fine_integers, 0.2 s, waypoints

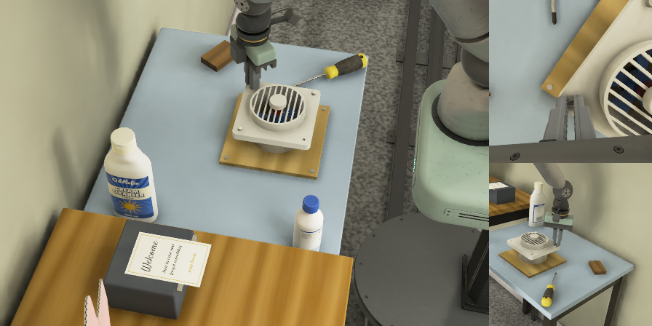R 495 -22 825, 0 0 -100, -65 76 0, 8. Camera 278 1111 1932, 13 -63 -77, -98 -20 0
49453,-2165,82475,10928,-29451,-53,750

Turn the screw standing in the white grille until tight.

49445,-2167,82477,10849,-29482,-58,0
